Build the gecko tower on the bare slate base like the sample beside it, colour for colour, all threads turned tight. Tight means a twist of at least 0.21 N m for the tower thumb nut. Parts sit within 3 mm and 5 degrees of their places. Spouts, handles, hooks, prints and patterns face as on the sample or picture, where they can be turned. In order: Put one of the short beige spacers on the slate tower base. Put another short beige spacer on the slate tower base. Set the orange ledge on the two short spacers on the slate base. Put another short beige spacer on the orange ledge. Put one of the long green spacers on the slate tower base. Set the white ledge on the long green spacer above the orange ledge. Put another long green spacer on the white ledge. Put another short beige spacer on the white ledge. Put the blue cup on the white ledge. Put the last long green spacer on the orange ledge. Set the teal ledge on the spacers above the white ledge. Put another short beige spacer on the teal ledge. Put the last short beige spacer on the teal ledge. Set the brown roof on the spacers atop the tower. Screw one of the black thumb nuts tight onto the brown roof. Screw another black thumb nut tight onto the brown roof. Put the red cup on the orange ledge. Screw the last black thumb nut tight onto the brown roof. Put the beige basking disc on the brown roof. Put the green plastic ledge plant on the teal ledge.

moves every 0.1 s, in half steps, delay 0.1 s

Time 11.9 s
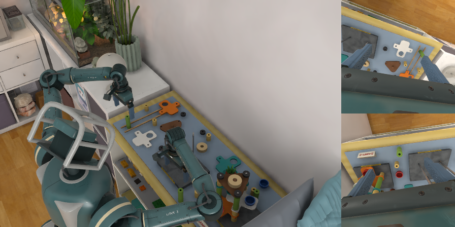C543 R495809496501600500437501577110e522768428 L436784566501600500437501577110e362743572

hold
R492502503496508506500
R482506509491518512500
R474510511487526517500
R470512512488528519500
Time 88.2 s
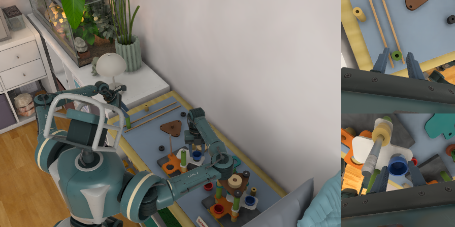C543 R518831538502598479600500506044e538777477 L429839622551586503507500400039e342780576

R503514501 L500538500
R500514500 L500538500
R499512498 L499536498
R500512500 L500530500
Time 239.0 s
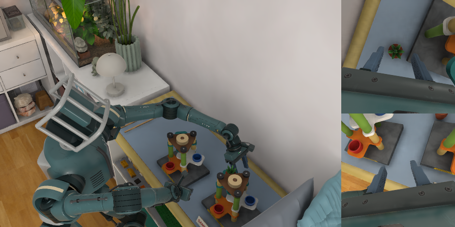C543 R504838497532571563589499455053e456745420 L570844523529591471430500428061e488790574

hold
hold
L500518500
L500538500
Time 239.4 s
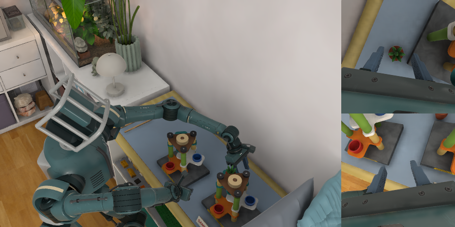C543 R504838497532571563589499455053e456745420 L571845522530591472432500427061e489791573

L500548500
L501548502
L501546502
L498540501500500500497
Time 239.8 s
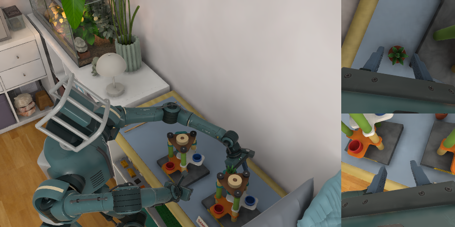C543 R504838497532571563589499455053e456745420 L571854523530591472432500427061e489795572

L500524500499500498496
L500510500500500500497
hold
L497506499500500500497
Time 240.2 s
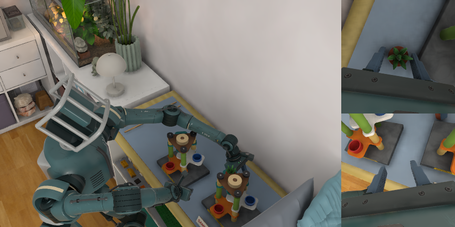C543 R504838497532571563589499455053e456745420 L572859523531591472432501427055e488797571

hold
L496508499501500502497
hold
R500500500 L496508499501500502497
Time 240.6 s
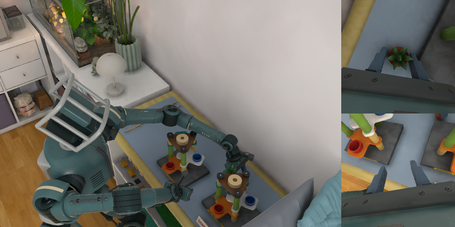C543 R504838497532571563589499455053e456745420 L572858523532591472432501426049e488797571

hold
L496508499501500502497
hold
L496508499501502502497
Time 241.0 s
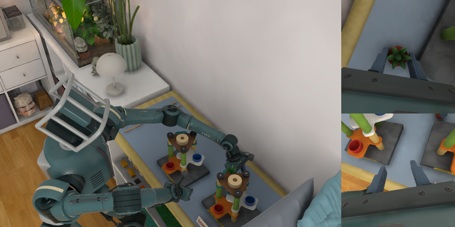C543 R504838497532571563589499455053e456745420 L572859523531591472433501426044e488797570

hold
hold
L491488505500502500500
L485468518500506500500
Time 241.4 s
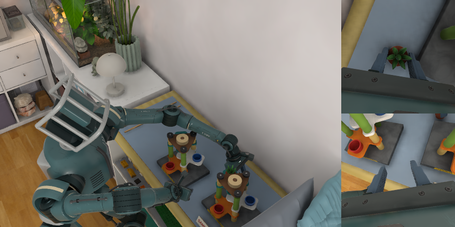C543 R504838497532571563589499455053e456745420 L572859523531591472432500427043e488797570

L500498500500500500500
hold
hold
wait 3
Le504492499
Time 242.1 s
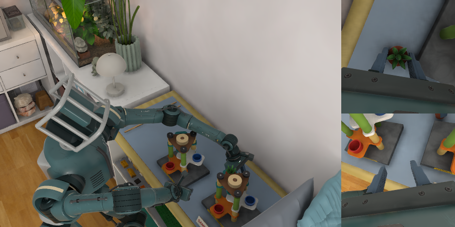C543 R504838497532571563589499455053e456745420 L571858523531591472432500427043e488797571

Le504478501
Le506472500
Le508472497
L502498499e503474497
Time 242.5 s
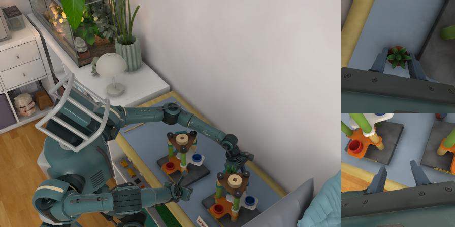C543 R504838497532571563589499455053e456745420 L571858523531591472432500427043e489793571

L502498499e504474494
Le504480494
hold
hold
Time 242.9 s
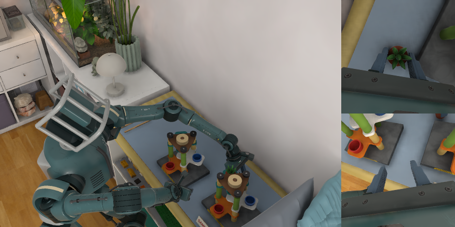C543 R504838497532571563589499455053e456745420 L572858523531591472432500427043e490788570

L499498503
L493480511500504500500
L487458524499508498500
L474444545499514498500
